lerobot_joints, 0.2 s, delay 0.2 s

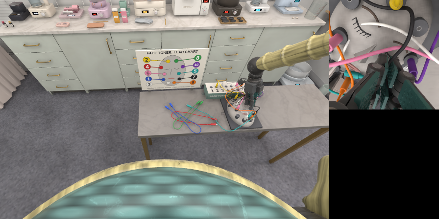R joints 116 39 17 88 -61 -59 169, 709 -509 91, -28 -18 -94, 55 -84 -1, 3. Torso joints 788. Base. Camera 124 -1 807, 60 0 -80, 0 -100 0
{"j1.pos": 115.8, "j2.pos": 39.4, "j3.pos": 17.4, "j4.pos": 87.7, "j5.pos": -60.6, "j6.pos": -59.2, "j7.pos": 168.6, "grip.pos": 2, "t1.pos": 787.6, "forward.pos": 0.0, "left.pos": 0.0, "turn_left.pos": 0.0}

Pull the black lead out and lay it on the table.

{"j1.pos": 115.4, "j2.pos": 39.2, "j3.pos": 17.4, "j4.pos": 87.5, "j5.pos": -60.5, "j6.pos": -59.0, "j7.pos": 168.6, "grip.pos": 0, "t1.pos": 787.6, "forward.pos": 0.0, "left.pos": 0.0, "turn_left.pos": 0.0}
